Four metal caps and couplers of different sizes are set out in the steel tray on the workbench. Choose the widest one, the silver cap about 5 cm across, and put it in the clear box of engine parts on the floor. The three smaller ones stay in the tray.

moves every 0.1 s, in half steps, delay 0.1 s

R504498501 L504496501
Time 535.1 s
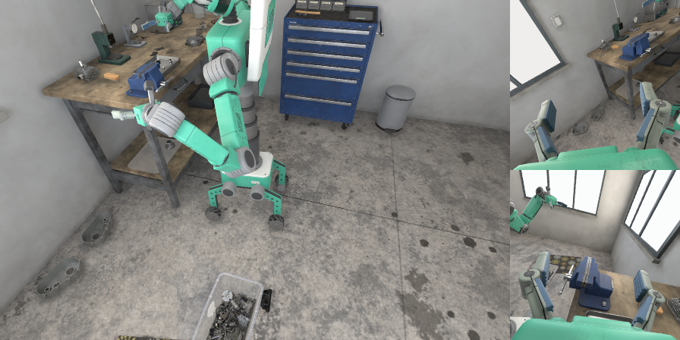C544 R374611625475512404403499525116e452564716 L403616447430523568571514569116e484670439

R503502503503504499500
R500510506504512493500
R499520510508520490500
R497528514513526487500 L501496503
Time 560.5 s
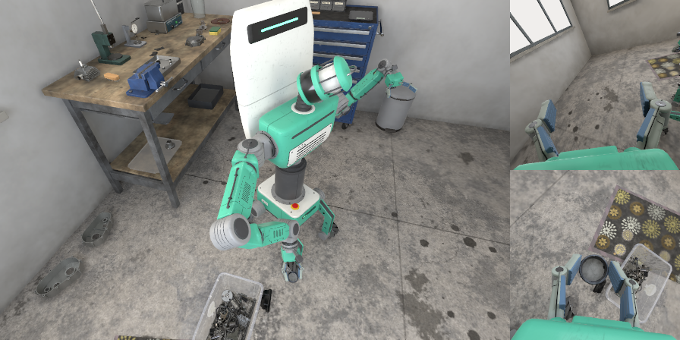C544 R534785382509582443401502488045e478686374 L689681574514523404402514489116e630735630

R422574513503524501500
R421572516503524501500
R419568516502522499500
R417566517502522499500
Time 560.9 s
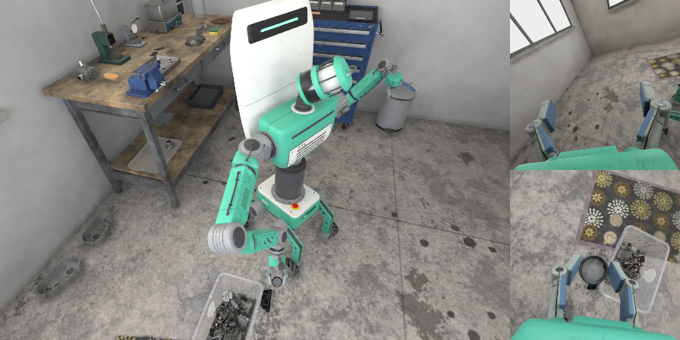C544 R518802385498583444400502506045e475697376 L689681574514523404402514489116e630735630

R414564520503522501500
R413562523503522501500e463544523
R411558523502522499500e443544532
R409556524502524499500e442540534
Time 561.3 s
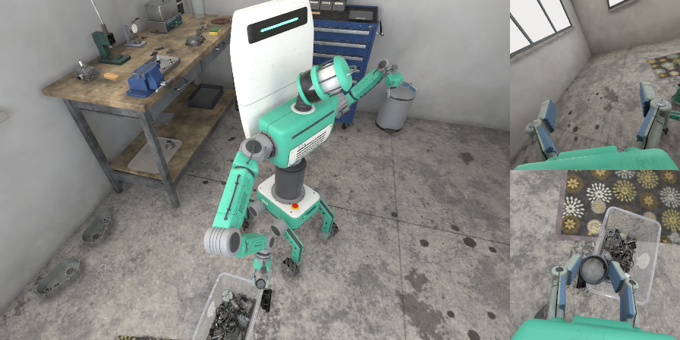C544 R499817389489583446403501523045e468706379 L689681574514523404402514489116e630734630

R411554523502522499500e449534532
R413556525504522499500e454534534 L497498499
R422566524504522499500e465542535
R432576518503522501500e482550534
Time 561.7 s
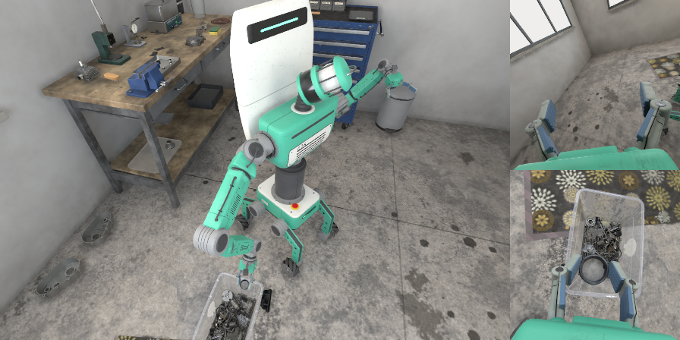C544 R480830394480584450408501539045e457715387 L689681574514523404402514489116e629735630

R456574513503520501500e494554532
R475564508502516499500e497548530
R491546505502510499500e501536523
R497526503500506500500e504520511
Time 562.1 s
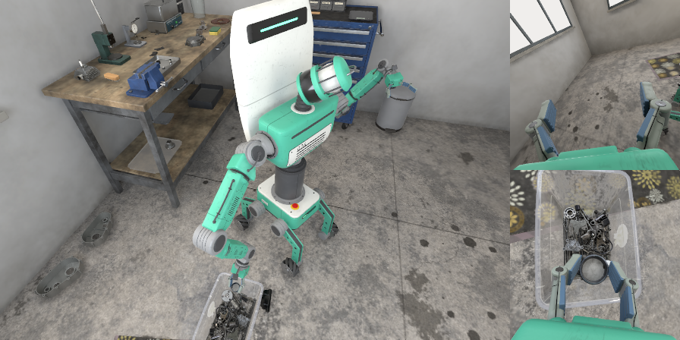C544 R469846397472585454415500552045e455726394 L689681574514523404402514489116e629735630

R500510500e502510506
hold
hold
hold
